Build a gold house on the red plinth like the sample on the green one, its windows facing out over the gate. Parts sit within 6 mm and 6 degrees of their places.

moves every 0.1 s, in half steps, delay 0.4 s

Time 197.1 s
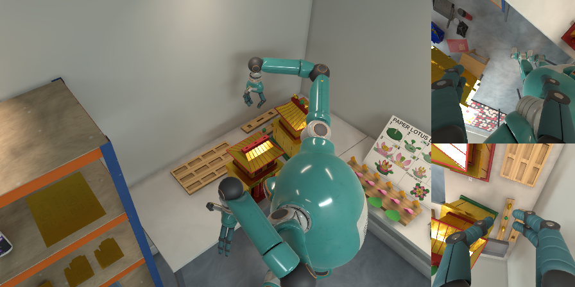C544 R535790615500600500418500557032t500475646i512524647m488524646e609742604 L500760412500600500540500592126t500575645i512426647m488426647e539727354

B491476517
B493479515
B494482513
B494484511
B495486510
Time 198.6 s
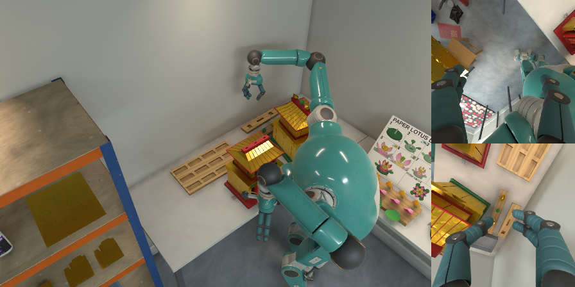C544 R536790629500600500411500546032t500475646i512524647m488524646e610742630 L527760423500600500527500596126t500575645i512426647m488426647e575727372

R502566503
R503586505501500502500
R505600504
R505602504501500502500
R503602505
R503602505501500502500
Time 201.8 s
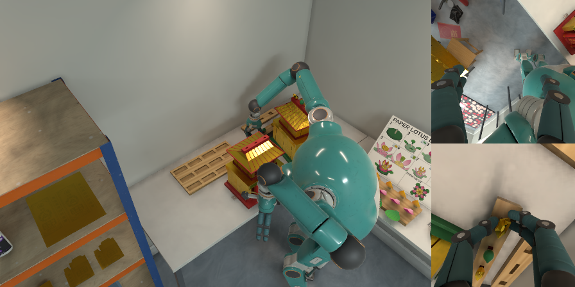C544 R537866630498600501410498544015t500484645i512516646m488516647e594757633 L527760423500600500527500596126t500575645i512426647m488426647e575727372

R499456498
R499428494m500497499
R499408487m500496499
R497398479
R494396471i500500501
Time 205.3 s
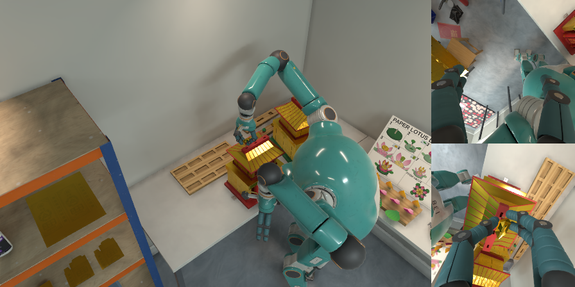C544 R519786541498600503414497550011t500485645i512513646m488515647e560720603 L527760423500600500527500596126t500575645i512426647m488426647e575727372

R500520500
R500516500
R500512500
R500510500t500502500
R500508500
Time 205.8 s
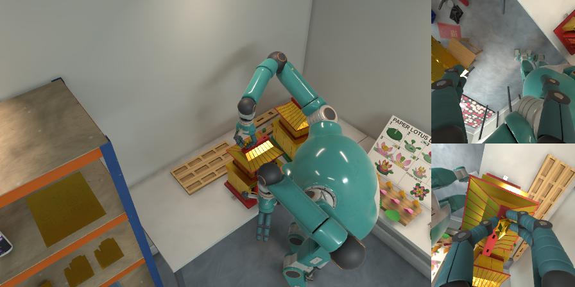C544 R519790540499600506414496550011t500485645i512513646m488515647e558721601 L527760423500600500527500596126t500575645i512426647m488426647e575727372

Ri500499500
Rm500498500
hold
hold
Rm500500499
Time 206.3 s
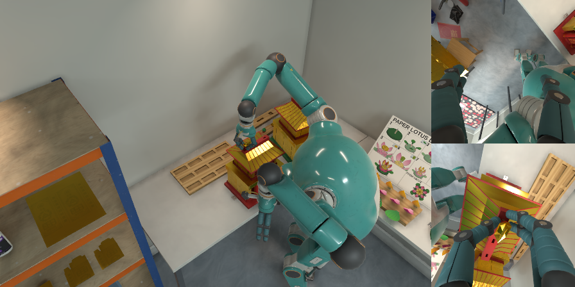C544 R519793540499600506414496550008t500487645i512513646m488513646e557722601 L527760423500600500527500596126t500575645i512426647m488426647e575727372

Rt500499500i500501500m500501500
Rt500498500i500503500m500503500
Rt500496500i500505500m500504500
Rt500494500i500506500m500505500
Rt500491500i500508500m500507500
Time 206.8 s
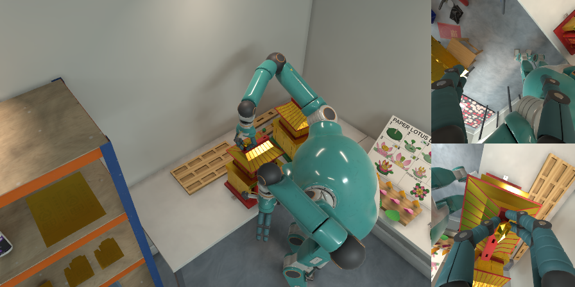C544 R519793540499600506414496550008t500487645i512512646m488513646e557722601 L527760423500600500527500596126t500575645i512426647m488426647e575727372

Rm500506500
hold
hold
R500496500
R499480498
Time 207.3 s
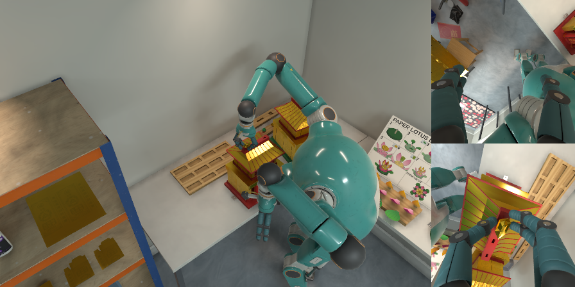C544 R519793540499600506414496550023t500479645i512519646m488519646e557722601 L527760423500600500527500596126t500575645i512426647m488426647e575727372

R501460497t500495500i500505500m500505500
R500442500500502500500
R504436507i500505500m500505500
R509458523500508500500e529484510
R513486541500514500500
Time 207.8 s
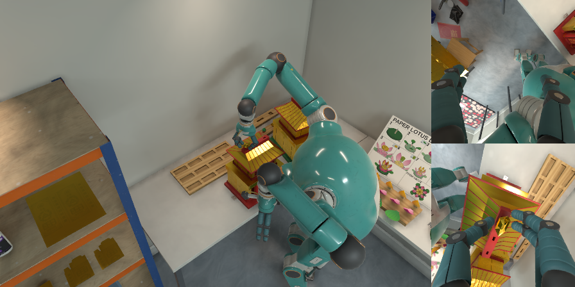C544 R519790540499600506414496550028t500476645i512522646m488522646e557722601 L527760423500600500527500596126t500575645i512426647m488426647e575727372

R522514564498520501500
R529534580498524501500
R533544590497528499500
R532546593497530499500
R533546594498530501500
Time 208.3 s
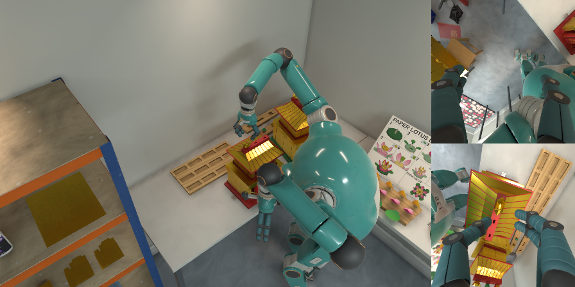C544 R521780547499600506418496557039t500472645i512528646m488527646e564718604 L527760423500600500527500596126t500575645i512426647m488426647e575727372

R533546594500530500500e579538546
R532546593500530500500e580534536
R532546593498530501500
R532546593498530501500
R534544592500528500500
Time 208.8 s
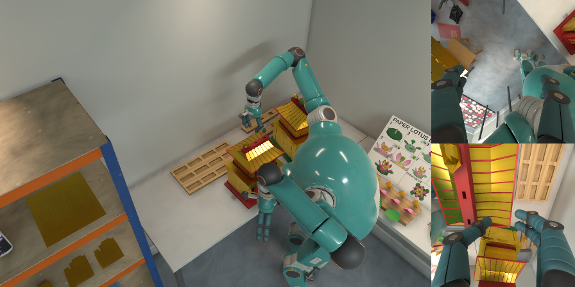C544 R530792572499600504437497577039t500472645i512528646m488528646e582729621 L527760423500600501527500596126t500575645i512426647m488426647e575727372

R534544592500528500500
R532546593500530500500
R532546593498530501500
R532546593498530501500
R531546591500530500500
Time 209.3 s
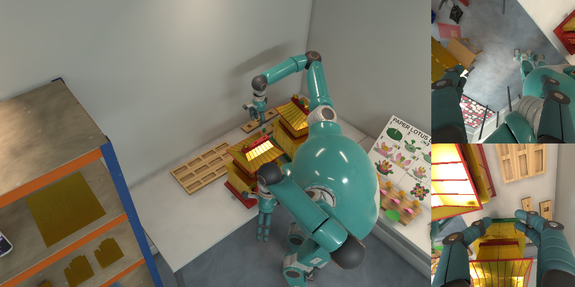C544 R539804598500600502461498592039t500472645i512528646m488528646e605740629 L527760423500600500527500596126t500575645i512426647m488426647e575727372

R531550591500528500500
R528560586500526500500
R526570578500524500500
R522582564500522500500
R518590550502518499500
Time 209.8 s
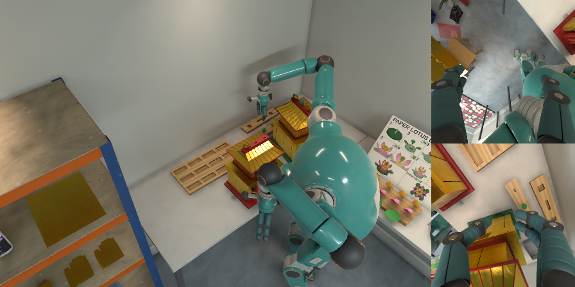C544 R548817624500600501489499599039t500472645i512528646m488528646e621747629 L527760423500600500527500596126t500575645i512426647m488426647e575727372

R513594537502512499500
R508590525
R504572511501502502500
R502548503
R500524500
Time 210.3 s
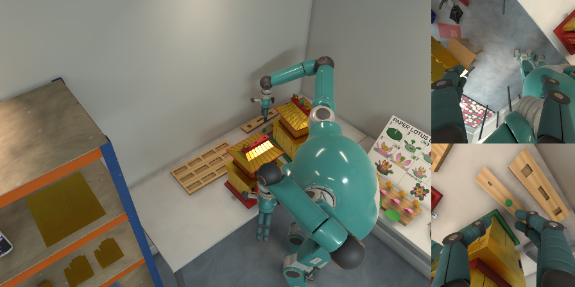C544 R554839642501600500510500600039t500472645i512528646m488528646e621749630 L527760423500600500527500596126t500575645i512426647m488426647e575727372

hold
R500500500
hold
R500502500t500504500i500496500m500496500
R498512501t500502500i500498500m500498500
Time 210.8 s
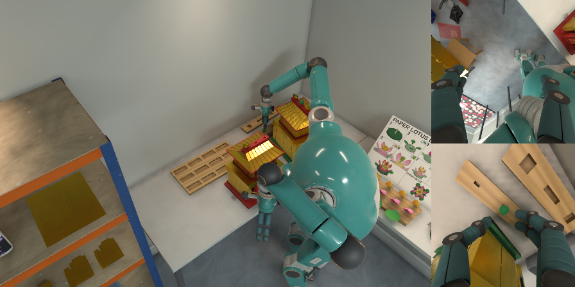C544 R555854644500600500511500599039t500472645i512528646m488528646e614750632 L527760423500600500527500596126t500575645i512426647m488426647e575727372

R498524501502500499500t500506499i500496499m500496499
R498532504t500501500i500499500m500499500
R496536505t500503500i500497500m500497500
R498534501t500499501i500499501m500499501
R498526501t500502500i500499500m500499500
R499516503t500502500i500498500m500498500
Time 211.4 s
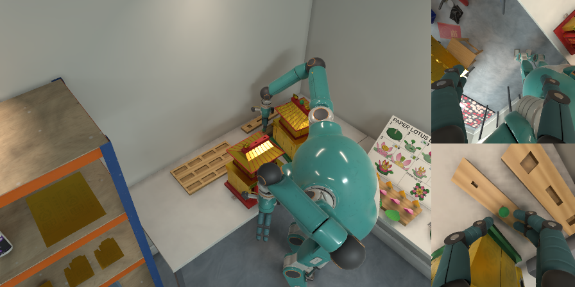C544 R555858644500600500511500599032t500476645i512525646m488525646e612751632 L527760423500600500527500596126t500575645i512426647m488426647e575727372

Rt500510500i500489500m500489500
Rt500502500i500498500m500498500
Rt500502500i500498500m500498500
Rt500502500i500498500m500498500
Rt500505499i500496499m500496499
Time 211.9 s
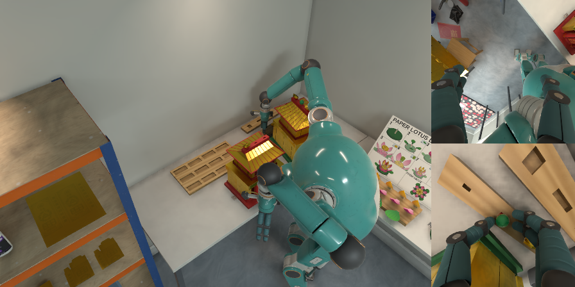C544 R554865645500600500511500599028t500478645i512523646m488522646e606754633 L527760423500600500527500596126t500575645i512426647m488426647e575727372

Rt500503500i500497500m500497500
R500496500t500501500i500499500m500499500
R501480497t500503499i500497499m500498499
R500460496t500507497i500494498m500495498
R499434494t500509497i500493498m500494498
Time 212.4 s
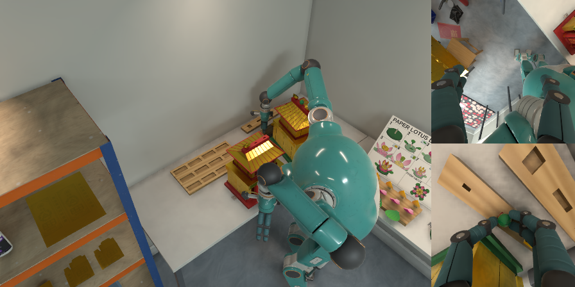C544 R554864645500600500511500599017t500483645i512517647m488517646e606754633 L527760423500600500527500596126t500575645i512426647m488426647e575727372

R497412490t500508497
R497402483498500501500
R495400475i500493498
R491402466
R489406458
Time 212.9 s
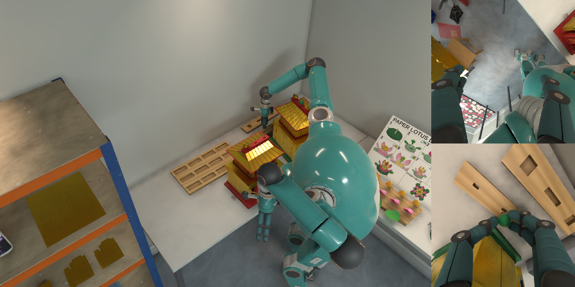C544 R554853644500600501511499599015t500484645i512517646m488516646e612751632 L527760423500600500527500596126t500575645i512426647m488426647e575727372

R485410448
R485414439497502499500
R483422433
R481428425
R479436417499500498500
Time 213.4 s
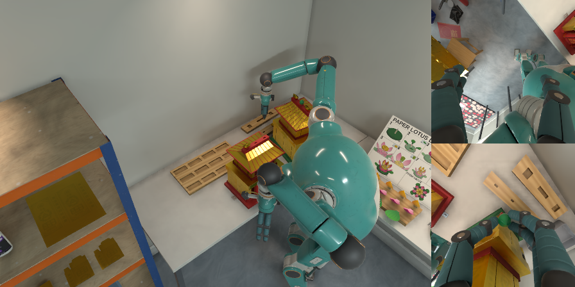C544 R552825636499600501511499599014t500484645i512516646m488516646e624748629 L527760423500600500527500596126t500575645i512426647m488426647e575727372

R478444413499502498500
R478452408
R477458407
R476462405499502498500e437474500
R477462402e429466494
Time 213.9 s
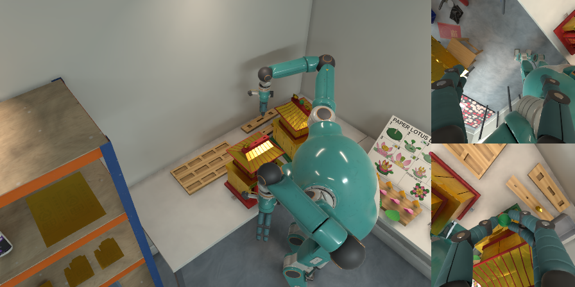C544 R547805615500600501513499599014t500484645i512516646m488516646e622746629 L527760423500600500527500596126t500575645i512426647m488426647e575727372

R475464403500502500500
R475466403
R477464402498502501500
R478464404
R476464405500502500500e422454458
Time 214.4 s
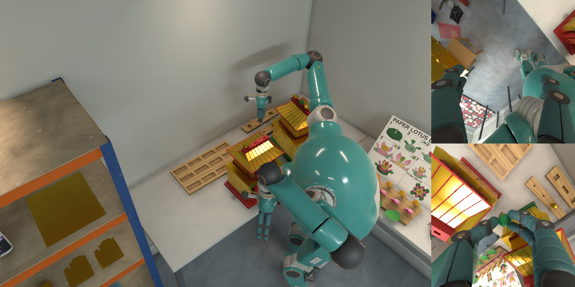C544 R541794589500600501514499599014t500484645i512516646m488516646e606740629 L527760423500600500527500596126t500575645i512426647m488426647e575727372

R476466409e426452451
R480476423500502500500
R485488439
R492508463
R495520484
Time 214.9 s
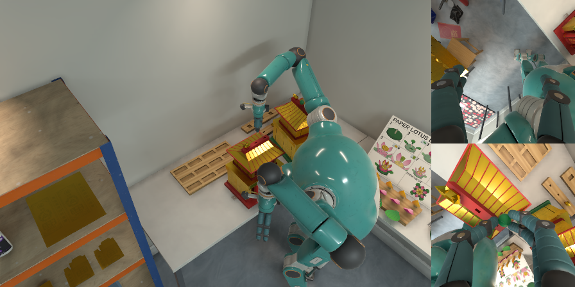C544 R534784562500600501516499599014t500484645i512516646m488516646e583729621 L527761423500600500527500596126t500575645i512426647m488426647e575727372

R497518495
hold
hold
hold
R502500499504500502500
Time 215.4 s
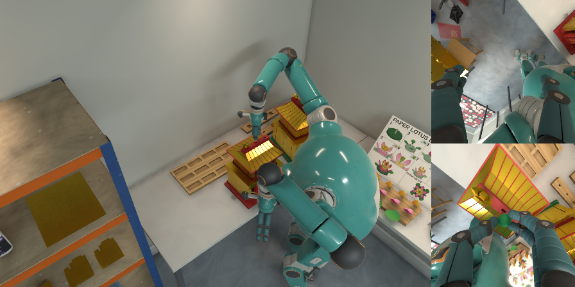C544 R531785550500600501517500599014t500484645i512516646m488516646e571724613 L527760423500600500527500596126t500575645i512426647m488426647e575727372

R502500499509500504500
R502500499512500504500
R502500499512498504500
R501500497512498504500
R502500499511498503500
hold
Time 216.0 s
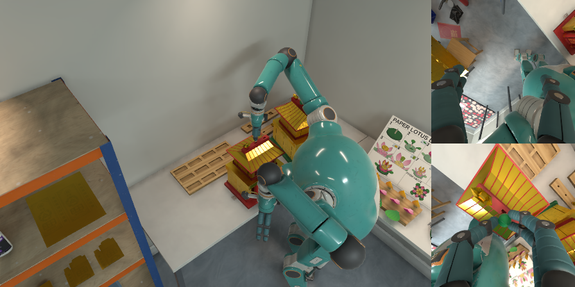C544 R531785550498600504517497599014t500484645i512516646m488516646e570723612 L527760423500600500527500596126t500575645i512426647m488426647e575727372

R500500500503500501500
hold
hold
R499502498
R499506498500502500500
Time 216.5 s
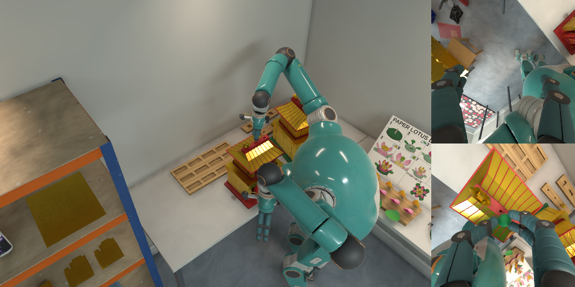C544 R532785550495599513515488598014t500484645i512516646m488516646e568721609 L527760423500600500527500596126t500575645i512426647m488426647e575727372

R499514498
R500520500
R498518501
R498516501
R500514500
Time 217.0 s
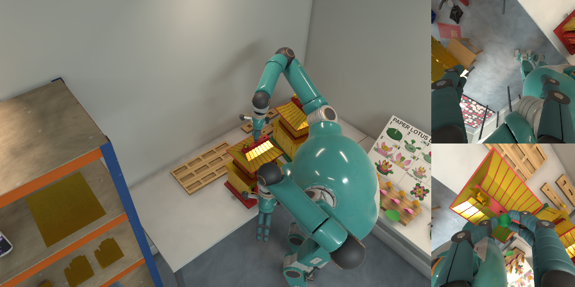C544 R531786549495599514516487598014t500484645i512516646m488516646e567721609 L527760423500600500527500596126t500575645i512426647m488426647e575727372

R500512500
hold
R500502500
hold
hold
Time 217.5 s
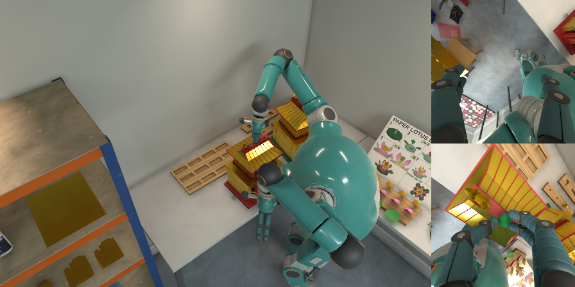C544 R531790549495599514516487598014t500484645i512516647m488516646e566722609 L527760423500600500527500596126t500575645i512426647m488426647e575727372

Rt500504499i500496499m500498500
Rt500499500i500499500m500499500
Rt500498500i500502500m500501500
Rt500497500i500503500m500503500
Rt500497500i500504500m500504500
Rt500492500i500508500m500509500
hold
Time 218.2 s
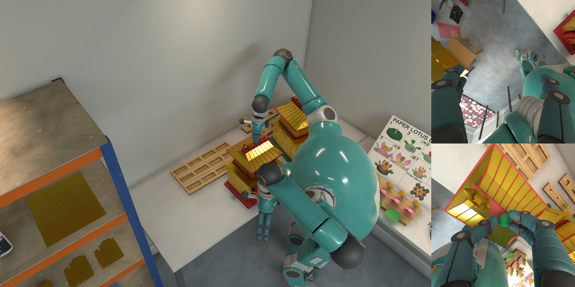C544 R531791549495599514516487598016t500483645i512517647m488516646e566723609 L527760423500600500527500596126t500575645i512426647m488426647e575727372

Rt500494500
hold
hold
R502490499
R502472496
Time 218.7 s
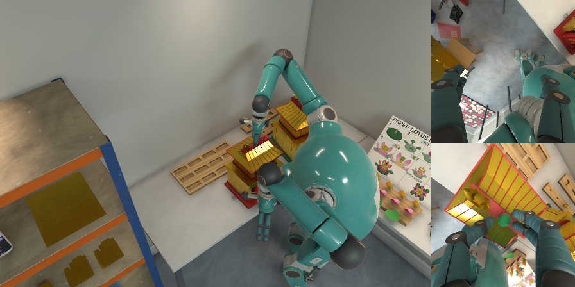C544 R531791549495599514516488598032t500475645i512525647m488524646e566723609 L527760423500600500527500596126t500575645i512426647m488426647e575727372

R502454499
R502444503498498501500
R508454521
R518478545499496498500e548504530
R526498566498492497500t500502500i500498500m500499500
R532506585498490497500t500505499i500495499m500496499
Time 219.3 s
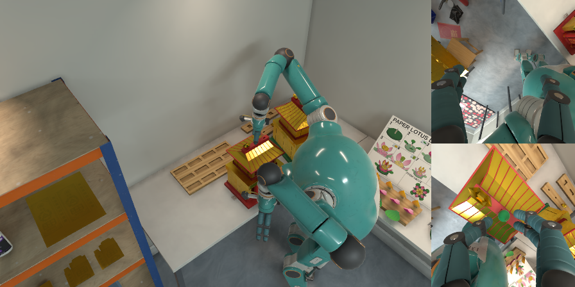C544 R532785549495599514516487598035t500473645i512526647m488526646e567721608 L527760423500600500527500596126t500575645i512426647m488426647e575727372

R536508595496490498500t500502500i500498500m500499500
R538510599496490498500t500504499i500496499m500496500
R539510600498488497500t500499500i500501500m500500501
R536510600499488498500
R535510598499490498500
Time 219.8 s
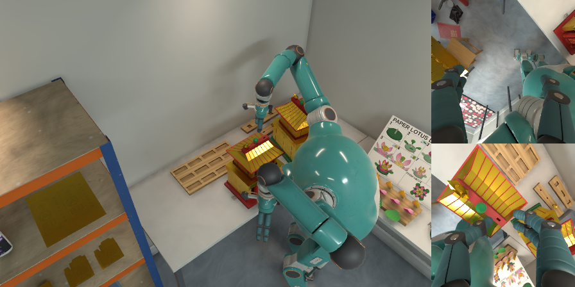C544 R537780563495599512511489599033t500475645i512524647m488525646e582725618 L527760423500600500527500596126t500575645i512426647m488426647e575727372

R535510598499490498500t500499501
R537510597496488498500
R536512600496488498500
R535516598499488498500
R535522598499490498500e558532491
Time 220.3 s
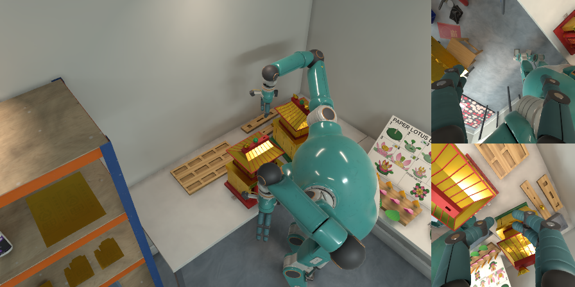C544 R547782591496600509501491600030t500476645i512523646m488523647e610739628 L527760423500600501527500596126t500575645i512426647m488426647e575727372

R535528593499490498500
R534536592500490500500
R532546588500490500500
R530556585499490498500
R527566577499490498500e518512494
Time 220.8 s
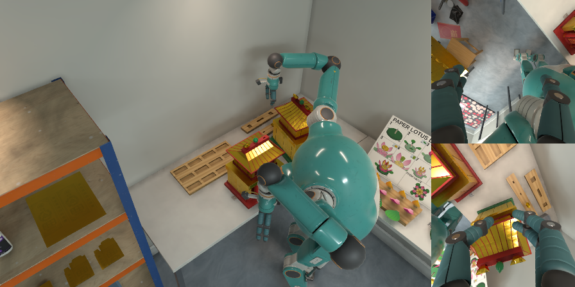C544 R557786619498600505491494599031t500475646i512524646m488524647e630748627 L527760423500600500527500596126t500575645i512426647m488426647e575727372

R525574569500492500500e516514495
R522584561500494500500e510508497
R520590553500496500500e502502499
R516594542500496500500e495500503
R512598532e488498507
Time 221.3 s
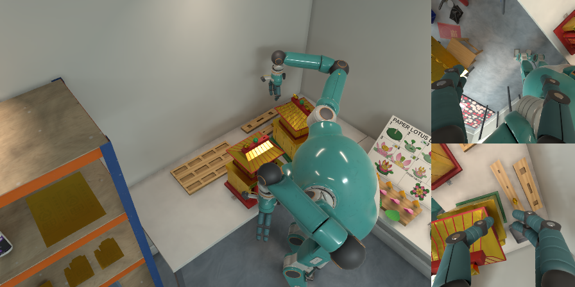C544 R566800643499600503481497598031t500475646i512524646m488524647e639752624 L527760423500600500527500596126t500575645i512426647m488426647e575727372

R507600524e480496510
R506604518501498502500e468488512
R504602511503498501500e455484515
R501594506e445482517
R501580502
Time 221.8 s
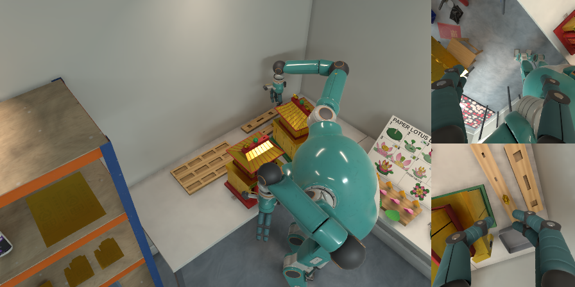C544 R571825656500600502477498597031t500475646i512524646m488524647e638753625 L527760423500600500527500596126t500575645i512426647m488426647e575727372

R501560502
R498534501
R500514500
hold
hold
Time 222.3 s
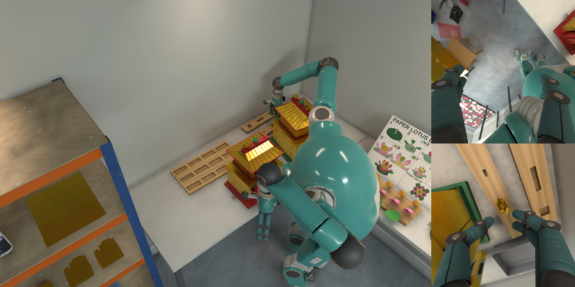C544 R572852659500600502475498597031t500475646i512524646m488524647e626750629 L527760423500600500527500596126t500575645i512426647m488426647e575727372

R500516500t500502500i500498501m500498500
R501532502502500499500t500504499i500498500m500497499
R501538502t500502500m500498500
R499532503t500503499i500498499m500497499
R501520502t500503500i500497500m500497500
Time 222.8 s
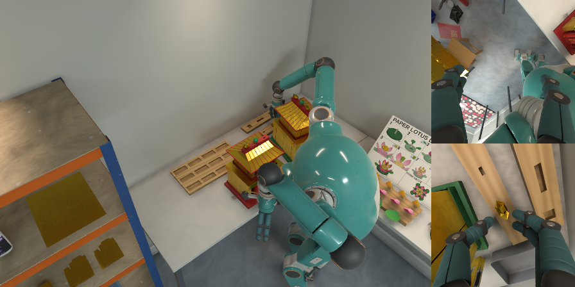C544 R572857659499600502475498597031t500475646i512524646m488524647e623750630 L527760423500600500527500596126t500575645i512426647m488426647e575727372

R500508500t500505500i500496500m500495500
Ri500496500
Rt500504500i500495500m500496500
Rt500505500i500496500m500495500
Ri500496500
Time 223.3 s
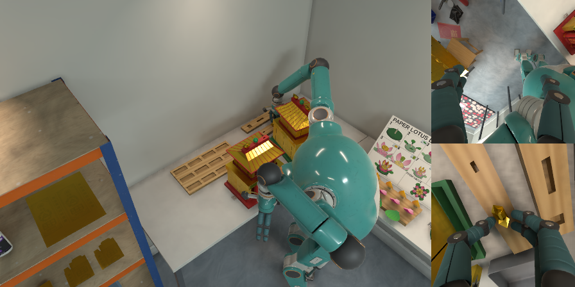C544 R572865659499600502475498597024t500479645i512521646m488520646e616752632 L527760423500600500527500596126t500575645i512426647m488426647e575727372

Rt500499500i500501500m500495500
R500496500t500501499i500498499m500499499
R500480500t500502499
R499460498t500504499i500497499m500500499
R494436494
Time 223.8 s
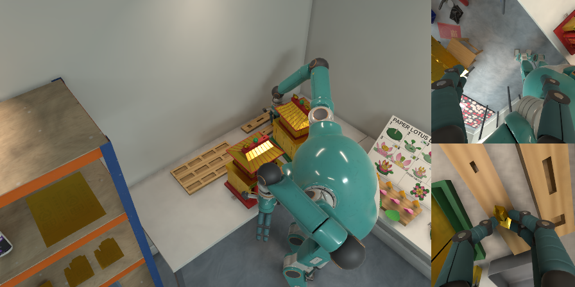C544 R572866659499600502475498597013t500485646i512516647m488514647e616752632 L527760423500600500527500596126t500575645i512426647m488426647e575727372

R486416488
R474408480497502499500t500501500
R462410471
R448420463
R441430460
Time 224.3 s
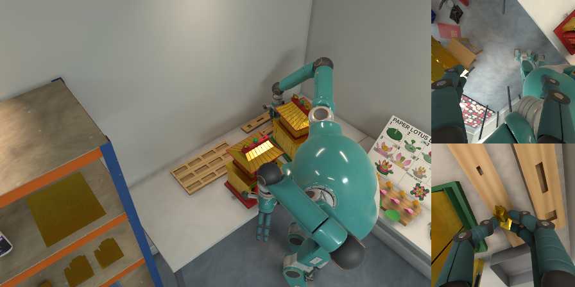C544 R571857658499600503475497597010t500487645i512516646m488512645e622750630 L527760423500600500527500596126t500575645i512426647m488426647e575727372

R444448461
R449462465
R455474468
R461478470
R455472459500502500500
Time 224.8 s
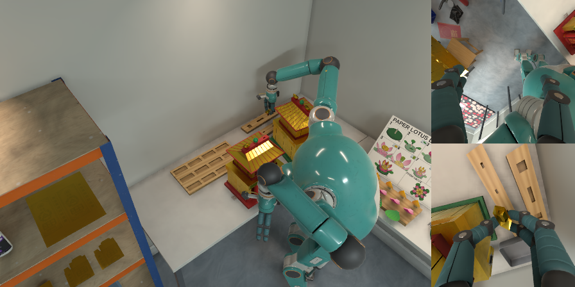C544 R560833650500600502476498597010t500486645i512515646m488512645e627748628 L527760423500600500527500596126t500575645i512426647m488426647e575727372

R447464446
R446456432
R454452423500502500500
R468452415
R480450412
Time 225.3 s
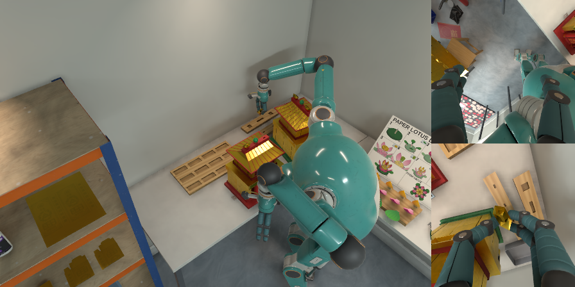C544 R548825641500600502477498597010t500486645i512515646m488512645e620747630 L527760423500600500527500596126t500575645i512426647m488426647e575727372

R492450409
R503452407499502498500
R510454408
R512454407
R512452407498502501500
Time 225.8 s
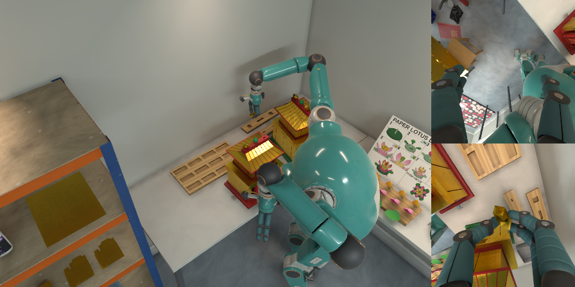C544 R537812619499600503478497598010t500486645i512515646m488512645e611745630 L527760423500600500527500596126t500575645i512426647m488426647e575727372

R513452408
R515454407
R513454408499502498500
R513454408
R512456414e446458472
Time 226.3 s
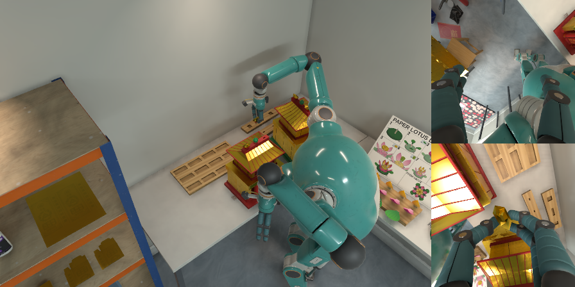C544 R539799593499600503480497598010t500486645i512515646m488512645e604741630 L527760423500600500527500596126t500575645i512426647m488426647e575727372

R510466427500502500500e454462474
R508482444e461474477
R506504466
R502520485
R501518495
